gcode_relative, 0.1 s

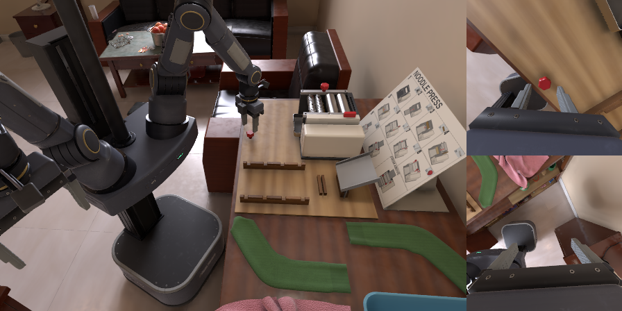R 363 -406 393, 0 0 -100, 0 -100 0, 110. L 315 327 72, 0 0 -100, 94 -35 0, 52. Base. Camera 766 -461 786, -41 59 -69, 85 52 -6

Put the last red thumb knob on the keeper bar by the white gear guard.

T1 G91 G1 X0.2 Y0.4 Z0.1
T2 G91 G1 X-0.3 Y0.1 Z-0.7
